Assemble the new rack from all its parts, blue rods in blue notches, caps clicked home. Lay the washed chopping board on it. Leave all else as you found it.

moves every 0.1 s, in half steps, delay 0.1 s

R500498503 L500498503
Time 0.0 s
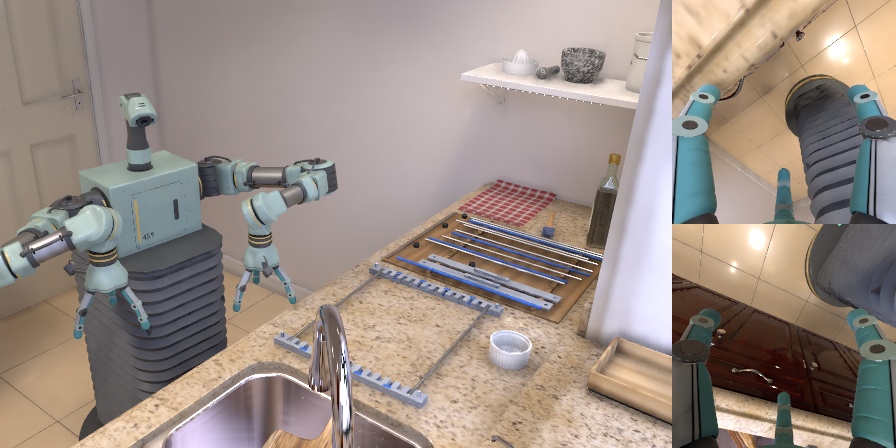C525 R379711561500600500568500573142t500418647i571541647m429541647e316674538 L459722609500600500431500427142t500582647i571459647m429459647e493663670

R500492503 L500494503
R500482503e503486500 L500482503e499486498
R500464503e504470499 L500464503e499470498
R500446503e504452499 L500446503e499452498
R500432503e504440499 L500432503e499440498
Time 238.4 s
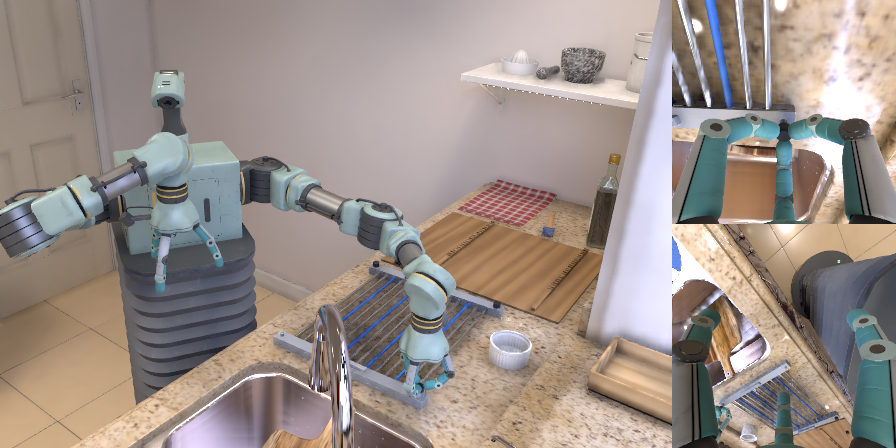C525 R425664539500600500521500598142t500418647i571541647m429541647e368627506 L548714508500600500600500496013t500514631i512493632m487493632e529656576

L497510502
hold
hold
hold
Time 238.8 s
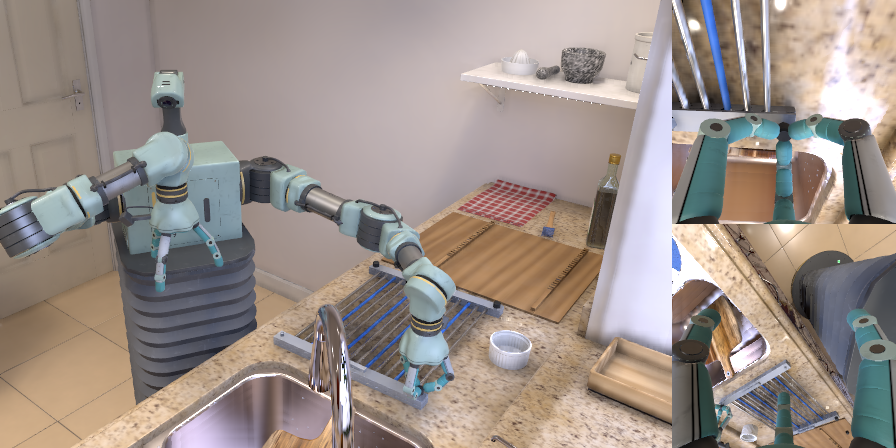C525 R425664540500600500521500598142t500418647i571541647m429541647e368627506 L548715508500600500600500496013t500514631i512493632m487493631e529657576

L497502502
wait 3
L497504502
hold
L498502504
L498500504
L498500501
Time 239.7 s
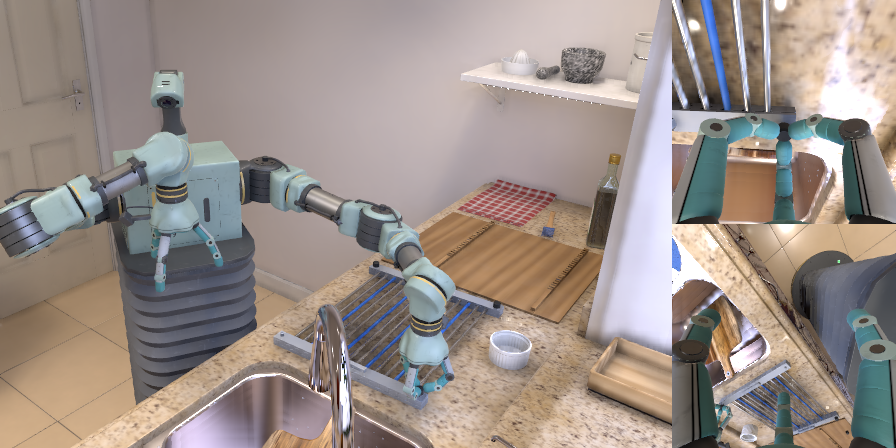C525 R425664539500600500521500598142t500418647i571541647m429541647e368627506 L548715508500600500600500496013t500514631i512493632m488493632e529657576

L497492500
L496492501
L495496504
L495502504
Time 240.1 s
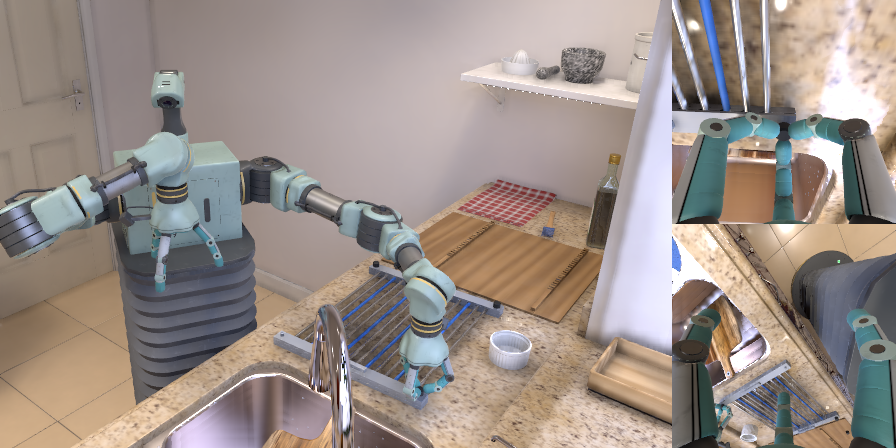C525 R425664539500600500521500598142t500418647i571541647m429541647e368627506 L548715508500600500600500496013t500514632i513493632m488493632e529657576

L495508504
L495512504
L495512504
L495516504
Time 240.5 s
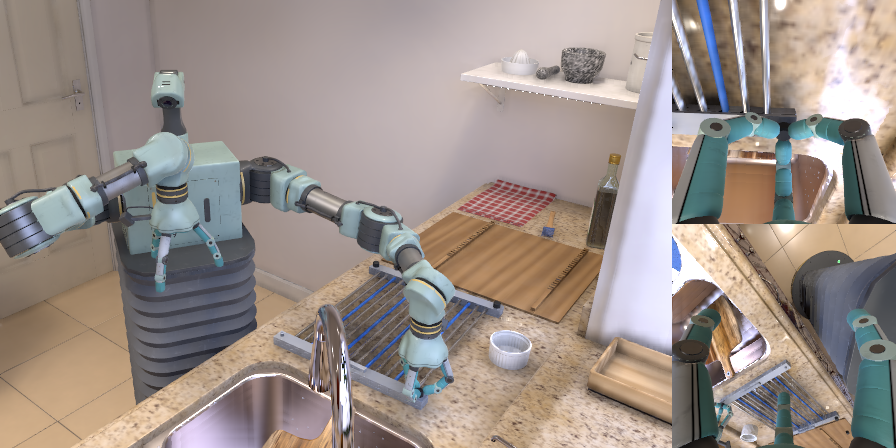C525 R425664539500600500521500598142t500418647i571541647m429541647e368627506 L548716508500600500600500496013t500514632i513493632m488493632e529657576

hold
L498518504500500500500
hold
L498514504
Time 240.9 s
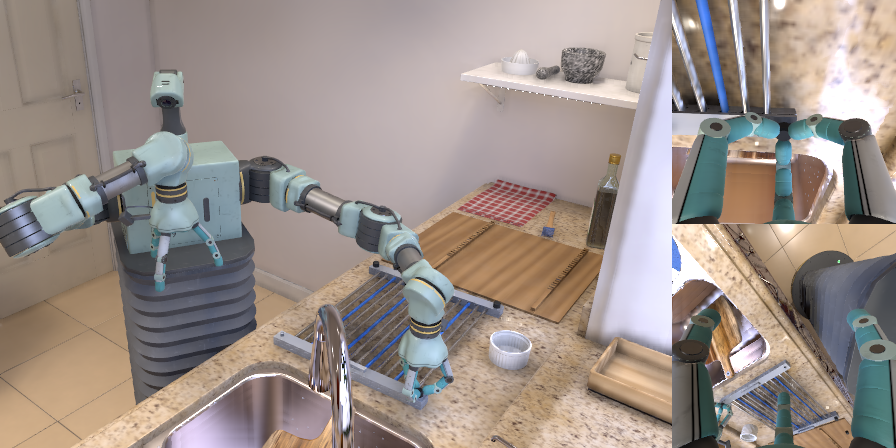C525 R425664540500600500521500598142t500418647i571541647m429541647e368627506 L548717508500600499600500496013t500514631i513493632m488492631e529658576

hold
L498512504
L498498501500500500500
hold
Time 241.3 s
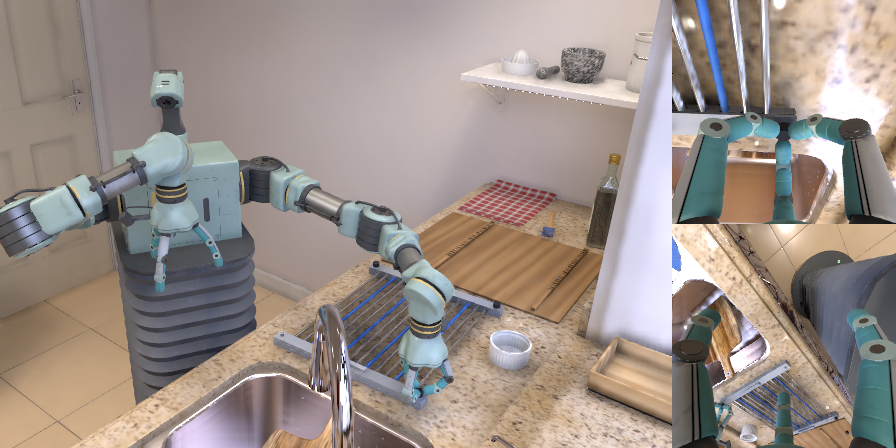C525 R425664539500600500521500598142t500418647i571541647m429541647e368627506 L548717508500600499600500496013t500514631i513494632m488492631e529658576

Lt500483487i474513475m523514476
hold
hold
hold
